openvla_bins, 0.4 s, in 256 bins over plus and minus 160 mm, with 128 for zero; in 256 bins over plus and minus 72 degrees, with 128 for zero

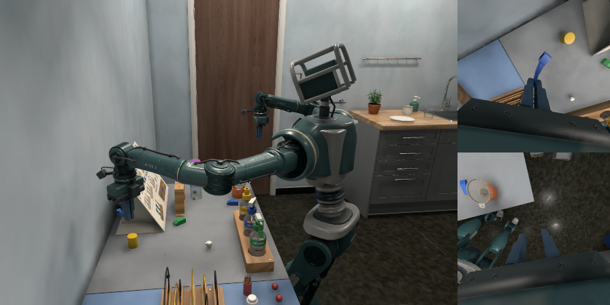R 160 -82 1749, -2 94 33, -11 -33 94, 32. L -319 202 1054, 0 95 32, 51 -28 81, 4. Base. Camera 753, 1 -94 -33

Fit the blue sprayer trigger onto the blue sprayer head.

128 128 128 128 128 128 73 128 128 128 128 128 128 0 128 125 134
